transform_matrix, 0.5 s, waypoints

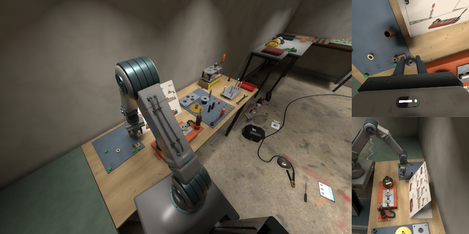R 520 74 104, 1 0 -100, -8 -100 0, 29. Base. Camera -9 108 765, 57 -36 -73, -54 -84 0
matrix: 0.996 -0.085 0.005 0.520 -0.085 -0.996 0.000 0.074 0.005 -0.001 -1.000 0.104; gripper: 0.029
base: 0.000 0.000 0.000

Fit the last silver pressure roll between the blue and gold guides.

matrix: 0.994 0.105 0.001 0.465 0.105 -0.994 -0.003 -0.116 0.000 0.003 -1.000 0.128; gripper: 0.014
